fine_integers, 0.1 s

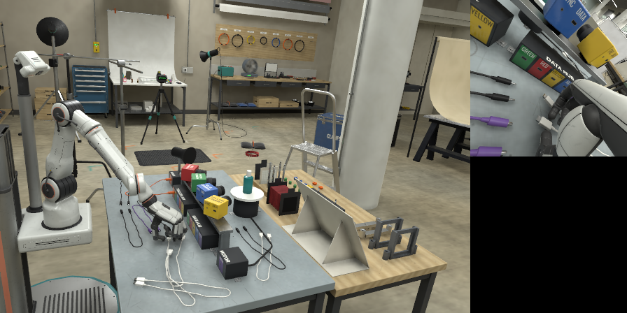R 487 -333 1, -3 -14 -99, 97 -25 0, 14, tips 24 42 155, 24 92 157, 9 62 105, -14 57 94, -30 56 84. Base. Camera 191 -1634 836, 38 87 -31, 92 -38 8
48660,-33280,54,24042,18718,-1707,1374,2415,4173,15467,2427,9161,15725,900,6192,10536,-1401,5722,9380,-3024,5565,8425,0,0,0

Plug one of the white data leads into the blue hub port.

48693,-33316,90,24020,18690,-1817,1376,2490,4185,15465,2436,9127,15686,883,6211,10528,-1405,5712,9311,-2981,5571,8426,-4,-2,2
